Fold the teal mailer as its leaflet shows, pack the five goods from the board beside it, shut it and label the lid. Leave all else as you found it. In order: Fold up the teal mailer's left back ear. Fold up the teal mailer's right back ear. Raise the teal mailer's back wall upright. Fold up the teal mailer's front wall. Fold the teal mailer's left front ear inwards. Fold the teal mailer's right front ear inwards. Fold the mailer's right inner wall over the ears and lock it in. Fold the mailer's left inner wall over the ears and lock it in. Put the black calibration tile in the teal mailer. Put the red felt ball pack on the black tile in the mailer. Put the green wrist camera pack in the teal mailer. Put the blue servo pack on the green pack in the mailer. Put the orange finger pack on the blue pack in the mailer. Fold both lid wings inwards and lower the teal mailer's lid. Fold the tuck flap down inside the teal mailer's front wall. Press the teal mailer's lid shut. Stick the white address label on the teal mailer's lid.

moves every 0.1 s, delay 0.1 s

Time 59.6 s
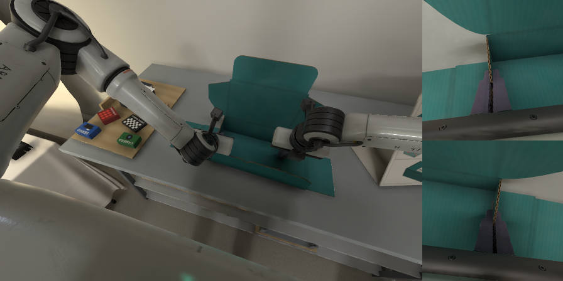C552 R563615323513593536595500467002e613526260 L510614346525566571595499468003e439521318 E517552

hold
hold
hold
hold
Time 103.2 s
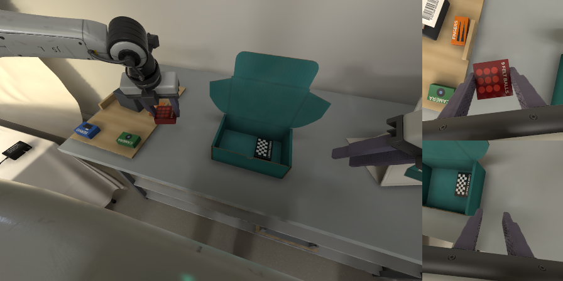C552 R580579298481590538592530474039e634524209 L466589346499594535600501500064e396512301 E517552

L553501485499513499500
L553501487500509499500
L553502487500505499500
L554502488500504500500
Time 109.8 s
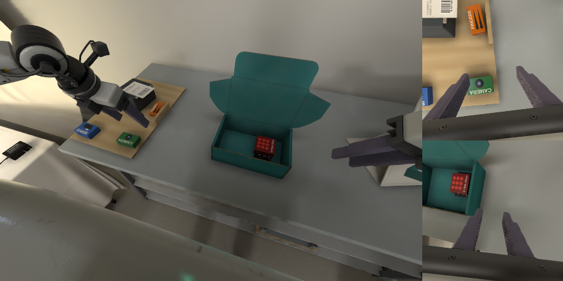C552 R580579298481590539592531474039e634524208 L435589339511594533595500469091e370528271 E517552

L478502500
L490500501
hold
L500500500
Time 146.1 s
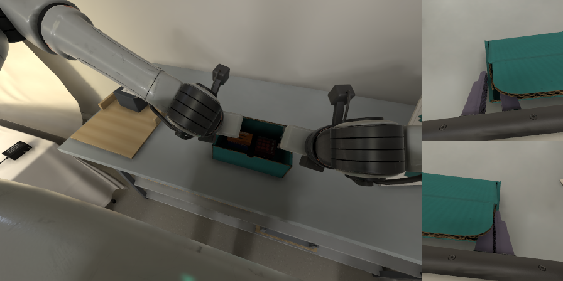C552 R558587314519578560594503467002e615513253 L508587330520578559596498471020e429507313 E517552

L498490494
L495481489499499499500
L488475489494496496500
L482473492487492492508
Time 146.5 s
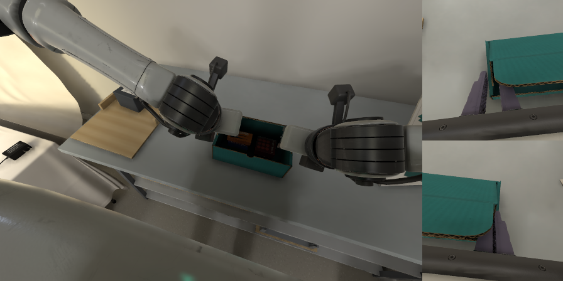C552 R558587314519578560594503467002e614513253 L506582327520579558596496472020e427505312 E517552

L480477496481488489500
L481481499477486487516e454504481
L487483500476485486500
L493484498476485486508
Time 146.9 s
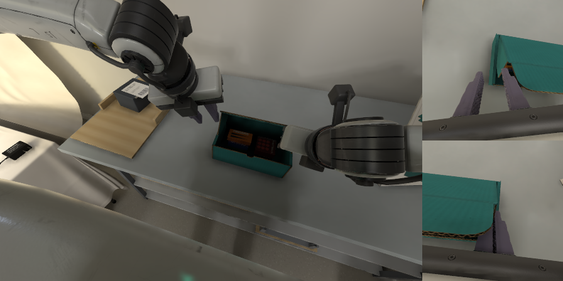C552 R558587314519578560594503467002e615513253 L498572325526589538596474494036e408504306 E517552

R500500500 L497486497475485486500
L500487497475485486506
L502487496476485486500
L504487495476485486500
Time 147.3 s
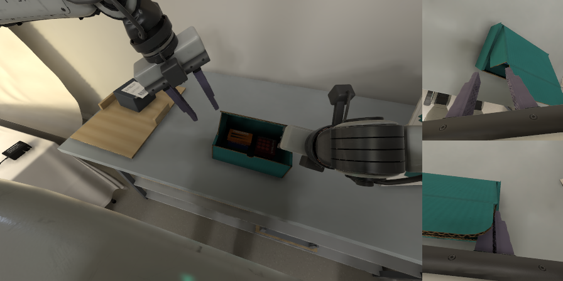C552 R558587313519578560594502467002e615512253 L497565324540591511586458529049e398509301 E517552

L508488494477485486500
L514492492478486487500
L528496487481489489500
L541501483484490490500
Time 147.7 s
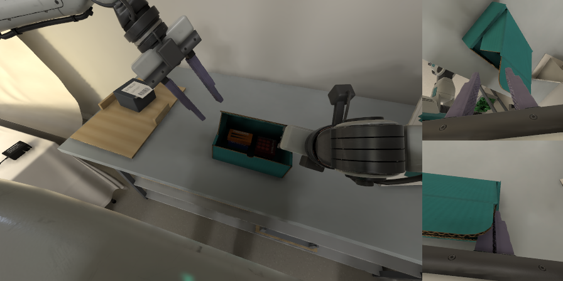C552 R558587313519578560594502467002e615512253 L502561321558581492568458561049e393515299 E517552

L548504480485491491500e521501515
L545505480486492492500
L535508485492495495500
L525511490
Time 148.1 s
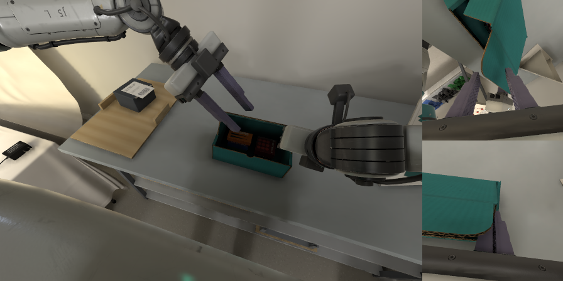C552 R558587313519578559594502467002e614512253 L521563313568571483554466577049e401516305 E517552

L517510494
L511507496
L505504498
hold
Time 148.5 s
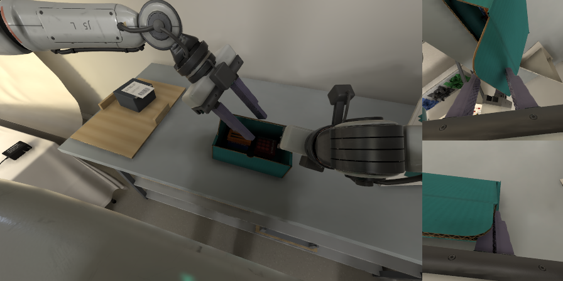C552 R558587313519578560594502467002e615512253 L528566310569571484554465577050e407516309 E517552

hold
hold
R500500500500500500520
hold
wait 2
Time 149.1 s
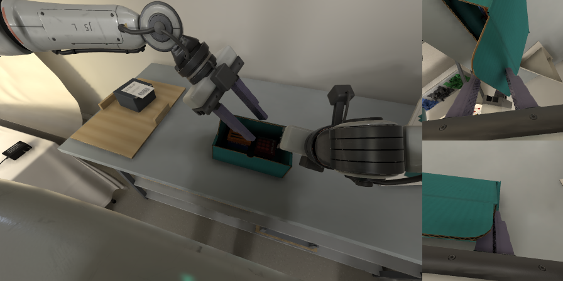C552 R558587313519578560594502467004e614513253 L528566310569571484554465577050e407516309 E517552

hold
hold
R499497498
R498491494
R499484490e501488494
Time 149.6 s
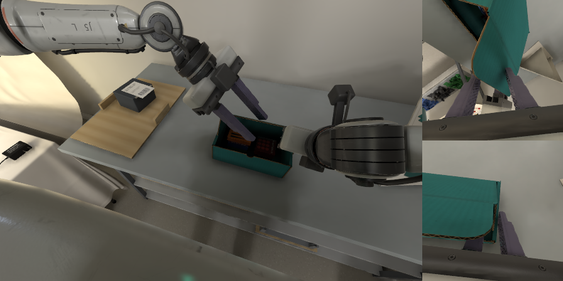C552 R558587313519578560594502467022e614512253 L528566310569571484554465577050e407516309 E517552

R502478486e506484487
R512480486497499503500e518490471
R530488491493497506500e532502450
R536498504490496508500 L500501499
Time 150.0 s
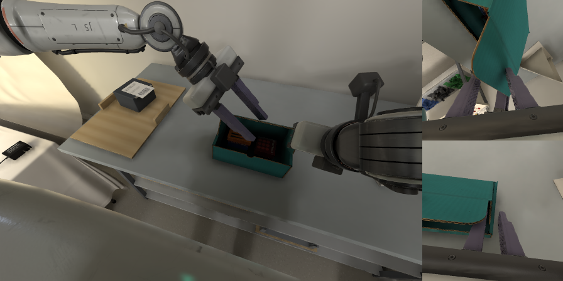C552 R560579308517579559594504467022e618507246 L528566310569570484554465577050e408516309 E517552

R529507522488496510500 L500503498
R520513537487497510500 L498507496
R516517543487498510500 L497512493
R515518544488498510500 L497515490
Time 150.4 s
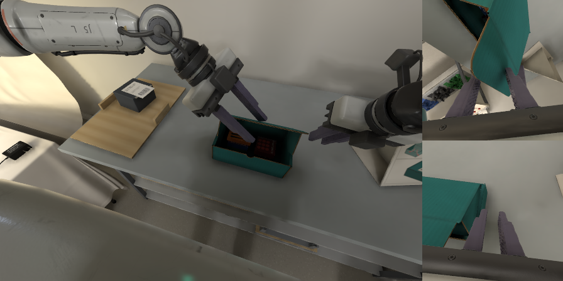C552 R573580316503590544595511471022e626512235 L528568309569570484554465577050e407517309 E517552

R515517545488497510500 L497517488
R512517543488497509509 L496519488
R508517539489498508500 L496519490
R499516534491498508517 L497519492
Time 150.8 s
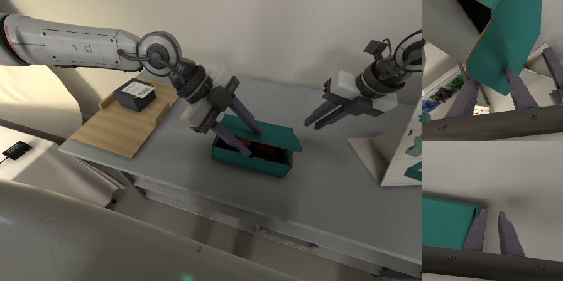C552 R579588335487596526594520471022e619518249 L526575305569571484554465577050e405519308 E517552

R480516527494499507500 L497521492
R463518520496499505516 L497522492
R454518517498499504500 L497523493
R451518515498499504500e471510523 L498522495e501505501
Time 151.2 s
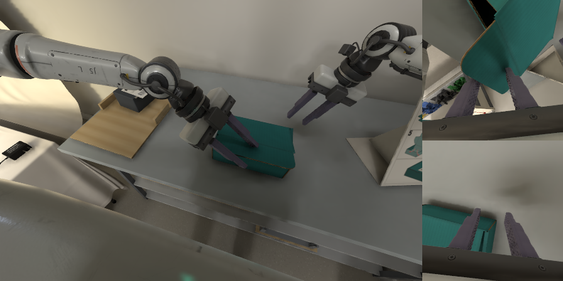C552 R572595347476596515591528470048e606525264 L525584301569570484554465577050e405522308 E517552

R451518515498500505500e467510522 L499520496e503504502
R454517512498500504500 L499516497
R461515505499500503500 L499512498
R470511500500500502503 L500507499
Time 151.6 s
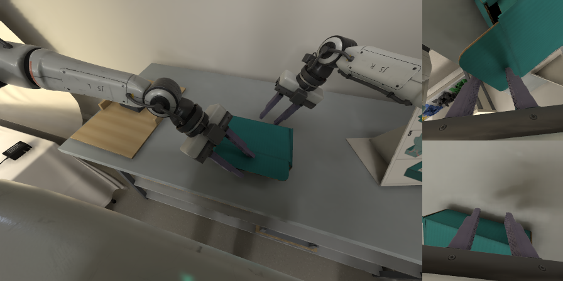C552 R551603353469595511590533470048e592530274 L524592299569570484554465577050e405525309 E517552

R480507497
R488504496
R494502498
hold
